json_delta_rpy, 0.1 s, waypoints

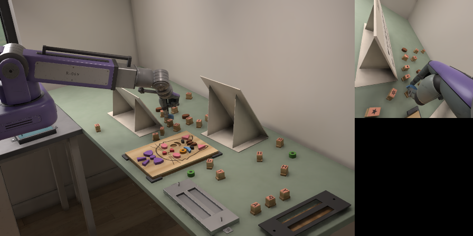R 605 -7 89, -2 3 -100, 63 77 1, 0, tips 15 39 121, 17 59 122, 7 32 71, -8 28 64, -17 31 57. Base. Camera -87 -1640 883, 37 83 -42, 89 -45 -9

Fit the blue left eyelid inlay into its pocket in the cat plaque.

{"arm": {"position": {"x": -26.2, "y": -109.0, "z": -10.8}, "rotation": {"roll": 0.4, "pitch": -2.2, "yaw": -22.9}, "grip": 0.01, "thumb": {"thumb_x": 1.6, "thumb_y": 9.1, "thumb_z": -3.1}, "index": {"index_x": 1.3, "index_y": -9.9, "index_z": -2.7}, "middle": {"middle_x": -0.1, "middle_y": -0.3, "middle_z": 0.5}, "ring": {"ring_x": -0.2, "ring_y": 0.1, "ring_z": -0.6}, "little": {"little_x": 1.0, "little_y": -0.7, "little_z": 1.1}}, "base": {"forward": 0.1, "left": 0.8, "turn_left": 0.0}}
